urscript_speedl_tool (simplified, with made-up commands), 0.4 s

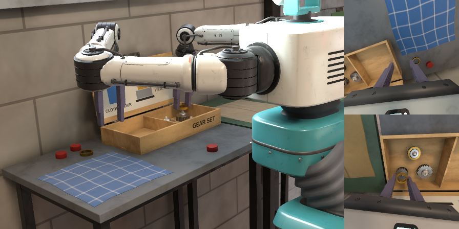R 14 422 1638, -10 98 14, -80 0 -60, 40. L -204 383 1354, -6 100 7, -81 0 -59, 56. Base. Camera 486, -1 27 96, 100 5 0

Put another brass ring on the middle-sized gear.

right: speedl(in_tool([0.009, 0.000, 0.048, 0.00, 0.00, 0.00]), a=5)
right: rq_move(195)
left: speedl(in_tool([0.000, 0.000, 0.000, 0.00, 0.00, 0.00]), a=5)
left: rq_move(142)
set_base([0.000, 0.000, 0.000])
